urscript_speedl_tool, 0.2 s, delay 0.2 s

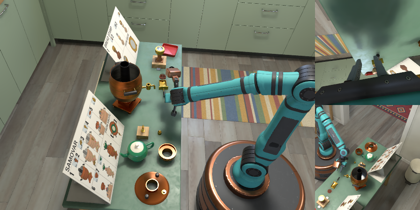R 129 1144 1057, -7 77 64, -99 0 -11, 35. Base. Camera 1194, 3 75 66, 100 -4 0

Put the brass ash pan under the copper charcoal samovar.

speedl(in_tool([-0.046, 0.038, 0.033, 0.01, -0.04, 0.05]), a=5)
rq_move(173)
set_base([0.000, 0.000, 0.00])
